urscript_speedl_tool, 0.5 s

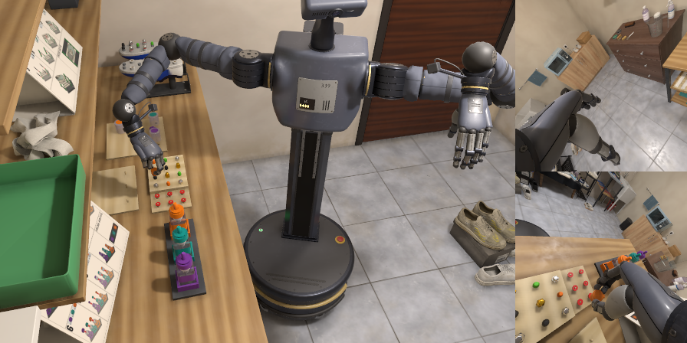R -345 1042 1146, -5 100 -3, 77 2 -64, 16, tips 15 30 124, 24 60 125, 6 61 125, -10 43 56, -22 42 51. L 499 713 866, 0 100 0, 15 0 99, 96, tips 15 12 123, 21 -106 124, 4 -106 125, -13 -107 122, -28 -104 102. Base. Camera 1184, 1 68 74, 100 -1 0

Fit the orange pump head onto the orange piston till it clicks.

speedl(in_tool([-0.049, 0.204, -0.075, -0.02, 0.03, -0.66]), a=5) # right
rq_move(252) # right
set_thumb([0.000, 0.000, 0.000]) # right
set_index([0.000, 0.000, 0.000]) # right
set_middle([0.000, 0.000, 0.000]) # right
set_ring([0.000, 0.000, 0.000]) # right
set_little([0.000, 0.000, 0.000]) # right
speedl(in_tool([0.000, 0.000, 0.000, 0.00, 0.00, 0.00]), a=5) # left
rq_move(0) # left
set_thumb([0.000, 0.000, 0.000]) # left
set_index([0.000, 0.000, 0.000]) # left
set_middle([0.000, 0.000, 0.000]) # left
set_ring([0.000, 0.000, 0.000]) # left
set_little([0.000, 0.000, 0.000]) # left
set_base([0.000, 0.000, 0.000])
